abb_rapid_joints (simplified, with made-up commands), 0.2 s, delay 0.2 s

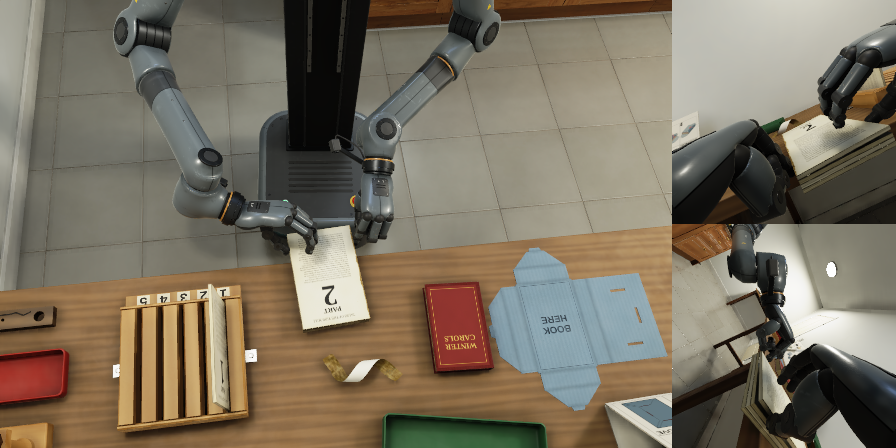R joints 16 36 -23 97 100 -51 -94, 562 -76 905, 44 48 -76, -13 87 48, 40, tips 16 17 124, 26 73 125, 6 73 124, -15 74 121. L joints 0 23 -46 98 -49 -42 93, 542 50 876, 51 -22 -83, -86 -15 -49, 0, tips 23 -44 81, 23 -47 124, 6 -44 75, -13 -40 67. Torso joints 734. Base. Camera 1006 -71 1975, -41 6 -91, 3 100 5
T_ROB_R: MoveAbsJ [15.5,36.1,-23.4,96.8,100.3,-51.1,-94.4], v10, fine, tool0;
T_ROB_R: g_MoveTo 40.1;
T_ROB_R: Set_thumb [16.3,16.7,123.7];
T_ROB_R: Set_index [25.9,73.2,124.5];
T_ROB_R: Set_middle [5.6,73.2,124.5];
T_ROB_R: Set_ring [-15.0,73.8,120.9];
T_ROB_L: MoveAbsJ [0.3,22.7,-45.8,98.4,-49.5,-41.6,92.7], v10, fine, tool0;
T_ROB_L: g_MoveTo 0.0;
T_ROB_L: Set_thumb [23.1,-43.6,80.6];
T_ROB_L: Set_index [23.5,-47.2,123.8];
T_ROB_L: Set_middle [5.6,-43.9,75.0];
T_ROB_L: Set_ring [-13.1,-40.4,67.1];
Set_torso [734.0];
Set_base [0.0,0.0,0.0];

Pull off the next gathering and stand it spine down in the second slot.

T_ROB_R: MoveAbsJ [15.2,35.8,-20.6,98.4,104.2,-52.8,-93.1], v100, fine, tool0;
T_ROB_R: g_MoveTo 25.1;
T_ROB_R: Set_thumb [17.3,24.5,123.0];
T_ROB_R: Set_index [26.1,73.3,124.3];
T_ROB_R: Set_middle [5.6,72.8,124.4];
T_ROB_R: Set_ring [-14.7,73.8,120.8];
T_ROB_L: MoveAbsJ [0.4,22.6,-45.9,98.3,-49.5,-41.5,92.7], v10, fine, tool0;
T_ROB_L: Set_thumb [23.2,-43.7,79.9];
T_ROB_L: Set_index [23.5,-45.7,123.6];
T_ROB_L: Set_middle [5.6,-43.6,75.1];
T_ROB_L: Set_ring [-13.1,-40.0,67.3];
